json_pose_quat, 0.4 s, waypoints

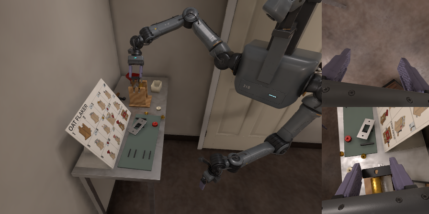R 405 -647 1088, 47 37 -80, 61 -79 -1, 55. L 461 -9 655, 2 -4 -100, -95 30 -3, 94. Base. Camera 1025 130 1623, -58 -52 -63, -67 74 0
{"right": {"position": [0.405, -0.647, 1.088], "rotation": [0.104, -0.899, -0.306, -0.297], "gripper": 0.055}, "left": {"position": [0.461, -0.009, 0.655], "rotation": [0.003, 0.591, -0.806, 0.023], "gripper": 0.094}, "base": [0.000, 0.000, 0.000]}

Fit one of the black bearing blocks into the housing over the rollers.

{"right": {"position": [0.405, -0.647, 1.061], "rotation": [0.102, -0.897, -0.309, -0.298], "gripper": 0.042}, "left": {"rotation": [0.004, 0.591, -0.806, 0.023]}}
